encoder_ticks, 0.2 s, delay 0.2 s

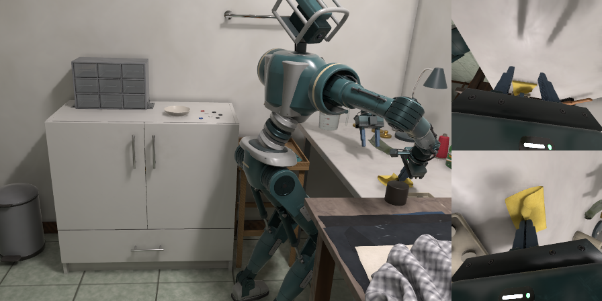R joints 63 93 -94 118 110 -42 -158, 324 -325 800, 16 52 -84, 22 81 55, 2. L joints 72 21 -87 99 -91 64 -33, 382 -68 839, -15 -47 -87, 95 -30 0, 50. Torso joints 349. Base. Camera -842 -1400 1416, 36 87 -35, 93 -37 4
2760,3111,976,3390,3301,1569,245,2,2866,2282,1055,3174,1007,2772,1668,50,349,0,0,2048

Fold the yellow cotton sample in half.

2760,3111,976,3390,3303,1569,243,0,2833,2183,1054,3102,986,2724,1686,53,349,0,0,2048
